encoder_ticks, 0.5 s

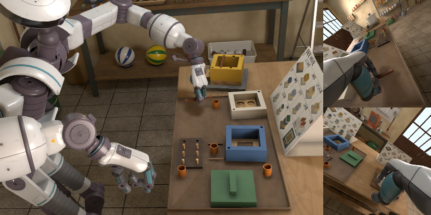R joints 88 122 -63 141 81 -54 37, 396 -499 281, -1 0 -100, 99 -13 -1, 21, tips 21 29 153, 23 86 155, 9 55 93. L joints 106 62 -102 103 113 -47 -53, 649 244 46, 1 0 -100, -18 98 0, 0, tips 24 -45 133, 28 -71 135, 8 -54 80. Torso joints 486. Base. Camera 515 -1236 1054, -3 82 -57, 99 -4 -10
3052,3434,1333,3655,2975,1439,2469,21,21,29,153,23,86,155,9,55,93,3250,2756,890,3219,3333,1518,1440,0,24,-45,133,28,-71,135,8,-54,80,486,0,0,2048

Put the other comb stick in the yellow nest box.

3053,3435,1334,3655,2976,1439,2468,21,21,29,153,23,86,155,9,55,93,3332,2793,894,3190,3304,1509,1610,1,25,-49,131,28,-66,133,8,-56,78,486,0,0,2048
